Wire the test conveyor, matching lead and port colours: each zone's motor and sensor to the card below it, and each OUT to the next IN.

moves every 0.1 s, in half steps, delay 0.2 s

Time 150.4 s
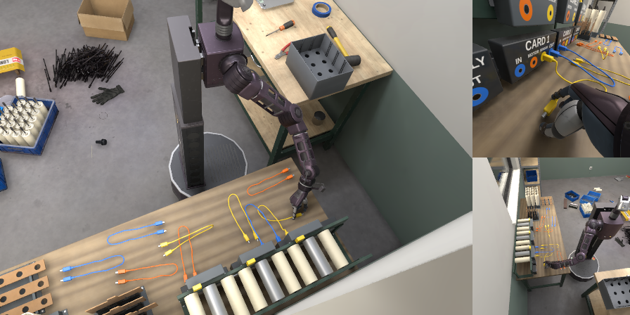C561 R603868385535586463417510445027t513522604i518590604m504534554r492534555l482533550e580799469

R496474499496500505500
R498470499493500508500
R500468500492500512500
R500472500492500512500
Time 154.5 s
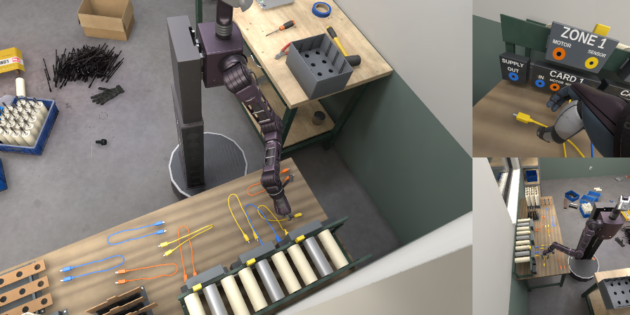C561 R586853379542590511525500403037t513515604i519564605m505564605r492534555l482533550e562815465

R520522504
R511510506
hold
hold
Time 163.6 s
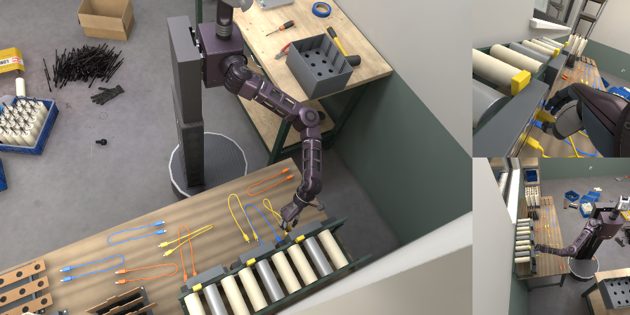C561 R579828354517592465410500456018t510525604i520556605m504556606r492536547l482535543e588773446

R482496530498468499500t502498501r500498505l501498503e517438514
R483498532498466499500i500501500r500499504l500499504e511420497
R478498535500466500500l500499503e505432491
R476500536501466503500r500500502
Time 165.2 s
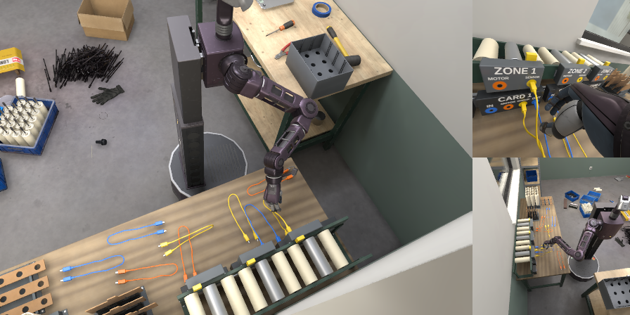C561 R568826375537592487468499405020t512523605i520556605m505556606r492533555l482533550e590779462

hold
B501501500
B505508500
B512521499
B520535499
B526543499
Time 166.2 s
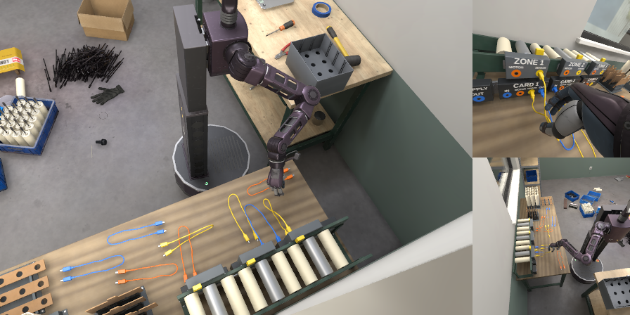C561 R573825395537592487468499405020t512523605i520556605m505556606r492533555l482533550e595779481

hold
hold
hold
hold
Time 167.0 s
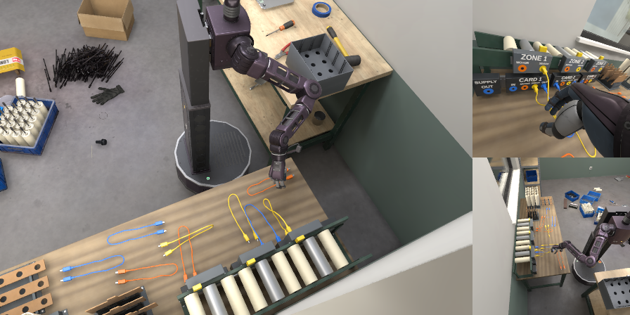C561 R574826401536592487468499405020t512523605i520556605m505556606r492533555l482533550e596779487

hold
R504506508500494500500
R508514513501486498500
R508524520501478498500
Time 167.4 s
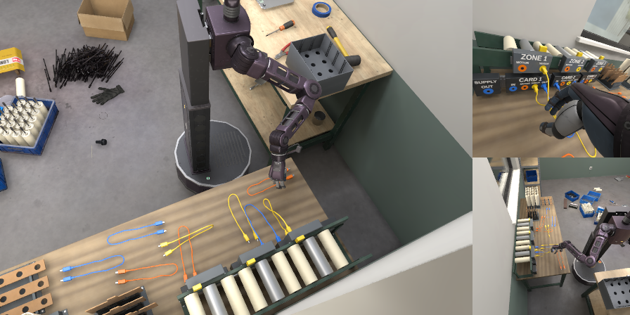C561 R574826401536592487467500405020t512523605i520556605m505556606r492533555l482533550e596779487

R504530527501472498500
R504538533499466497500
R505542535499464497500
R505544537501462498500
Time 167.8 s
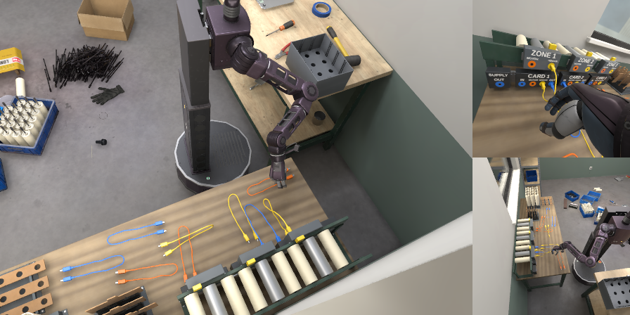C561 R576831404539592493481500402020t512523605i520556605m505556606r492533555l482533550e594785489

R505544537501460498500
R505544537501460496500
R504544533501462498500e497498476
R500538527500466500500e549398409
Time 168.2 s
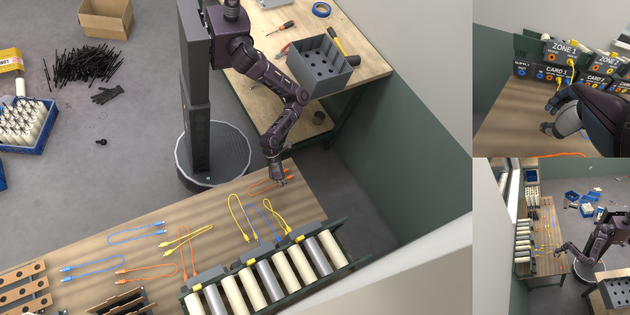C561 R577840412540591503508500400020t512523605i520556605m505556606r492533555l482533550e587796492

R506534527501468498500e555348364
R514538534503470497500e521386385
R518542535503472499500e496460442
R519540531500480500500e492502485
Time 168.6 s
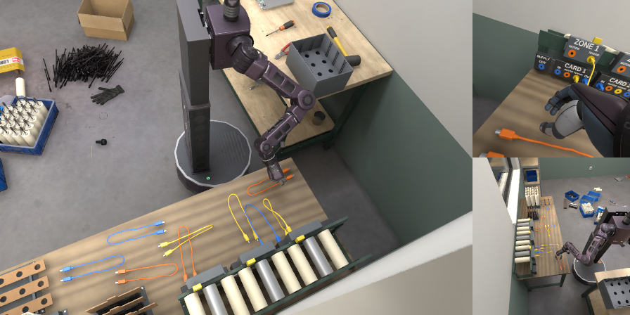C561 R578848418540591513532499405020t512523605i520556605m505556606r492533555l482533550e592783477

R520536523500488500500e496518507
R517526514e498520514
Re498514512
R501504503
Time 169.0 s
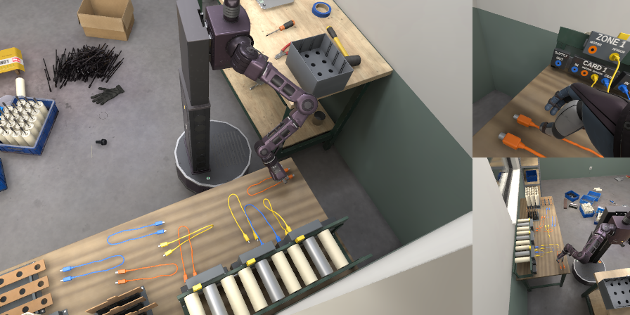C561 R583857424539590519546499411020t512523605i520556605m505556606r492533555l482533550e591780472

hold
hold
R509506505
R519514513500498500500
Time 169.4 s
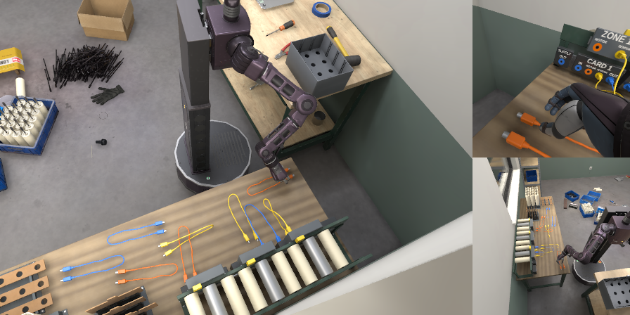C561 R584858425539590520546500411020t512523605i520556605m505556606r492533555l482533550e591781473

R530520518500494500500e503516528
R531526521e502524534
R526530517500496500500e496528530
R517530512500498500500e492530525
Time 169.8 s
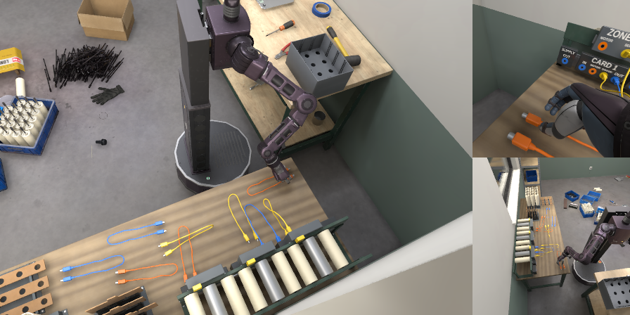C561 R588862427538590521548500412020t512523605i520556605m505556606r492533555l482533550e592784477

R506524506e491526516
R501518503e491520510
hold
R499502502
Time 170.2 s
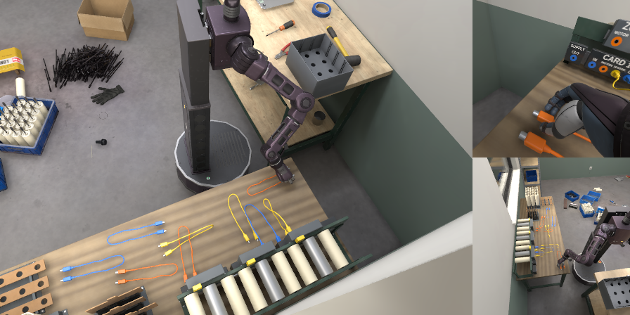C561 R591867429538590521549500413020t512523605i520556605m505556606r492533555l482533550e591788481

hold
hold
Rt501506500i500495500m500495500
hold
Rt501506500i500495500m500495500
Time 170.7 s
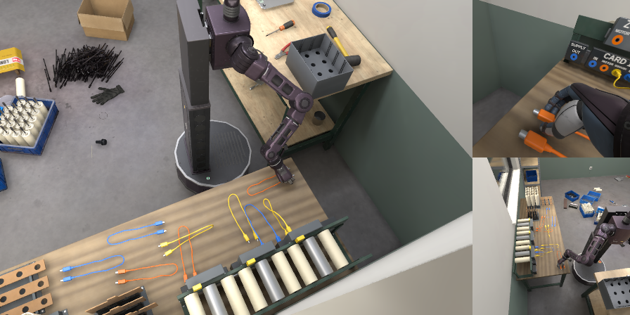C561 R591868429538590521549500413020t512523605i520556605m505556605r492533555l482533550e590789482

Rt500502500i500497500m500495500
Rt500505498i500498499m500498499
Rt501513496i499494498m500495498r500501498l500500499
Rt502521492i498491497m499492496r500500497l501500498
Rt503522492i498490497m499491496
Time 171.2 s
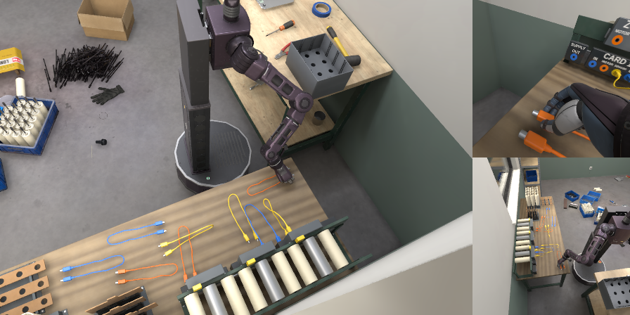C561 R591868429538590521549500413011t512528605i520551605m505552605r492534555l482533550e590789482

R499492502i498489496m499490495r500500498l501501498
R497478501m500490496r500500498l501500498e503502516
R497462501500504500500t502517494i499490497m500491497r500500498l500500498e507500530
R499450504500514500500t502514495i499492498m500493498r500500498l500500498e515490538
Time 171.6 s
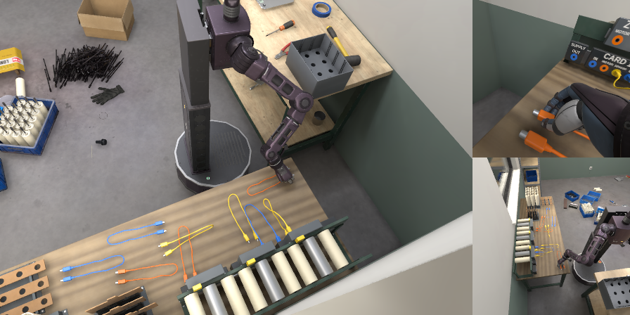C561 R591867429538590521549500413010t513529604i520551605m505552605r492534552l483533547e590789482

R499444504500526500500i499492497r500500498l500500498e521476545
R499442504500538500500m499493497r500500498e526458542
R499444502498548499500t502517494i499491497m499492496r500501498l500501498e531438533
R502444501498554499500t502515495i499493498m500493497
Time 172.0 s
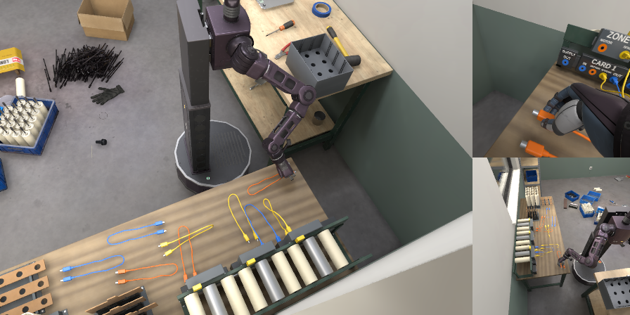C561 R591857429540590516538500407010t513529605i520551605m505552606r492534550l482533545e593787489

R502450494500554500500t502516494i499492497
R503458484500554500500t502518493i498491497m500492496r499501499l500501499
R504472470500556500500t502516494i498492497
R507484458500556500500t502518493i498491497
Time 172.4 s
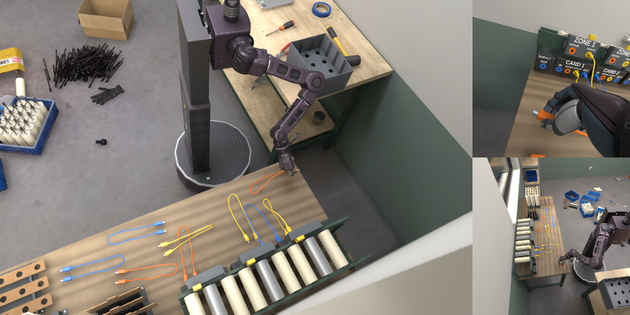C561 R591846427543590498496500400010t513529605i520551605m506552605r492535548l482534543e601769496

R510494449500556500500t502516494i499492497m499493497r500501499
R512498445500556500500t502518494i499491497m499492497
R512498443500554500500t502520492i499490496m499491496
R510498442499554502500i498489496m500490495
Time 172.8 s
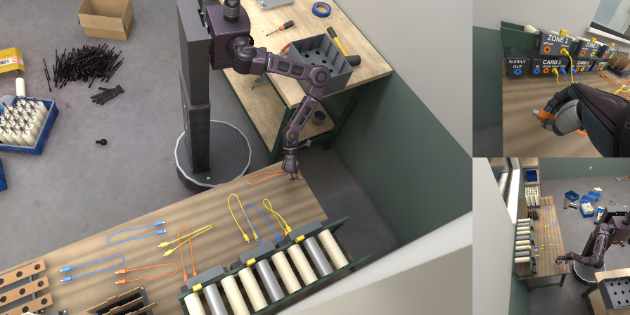C561 R593844418540590484462500407010t513529605i520551605m505552605r491536547l482535543e602762493

R510498444499556502500t502517493i498491497m500491496
R510500444499556502500t502515495i498492498m500492497
R508502450498556499500
R506508462498556499500t503518494i499491497
